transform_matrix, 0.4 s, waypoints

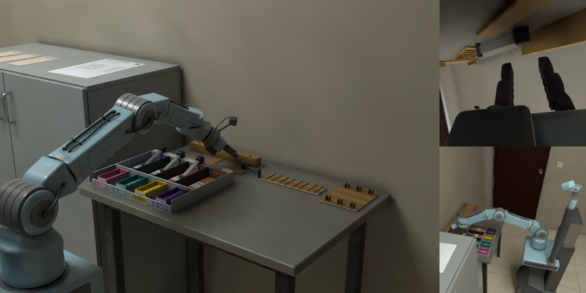R 855 8 60, 56 -52 -64, 65 76 -3, 31. Base. Camera -616 -1133 724, 73 60 -32, 63 -78 -1
matrix: -0.503 0.655 0.565 0.855 0.403 0.755 -0.517 0.008 -0.765 -0.032 -0.643 0.060; gripper: 0.031
base: 0.000 0.000 0.000

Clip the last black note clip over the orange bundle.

matrix: -0.567 0.657 0.498 0.873 0.466 0.754 -0.463 -0.002 -0.680 -0.031 -0.733 0.019
